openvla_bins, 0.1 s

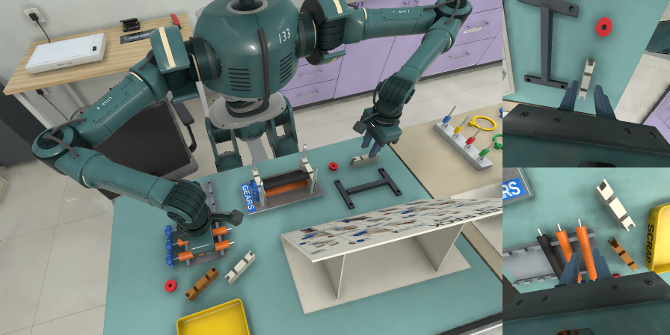R -106 187 617, 6 60 80, 25 76 -60, 27. L 358 -56 754, 7 60 80, -25 -76 60, 30. Base. Camera 661, -7 -60 -80

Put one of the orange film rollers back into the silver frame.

129 130 131 128 128 128 62 128 128 128 128 128 128 70 128 128 128
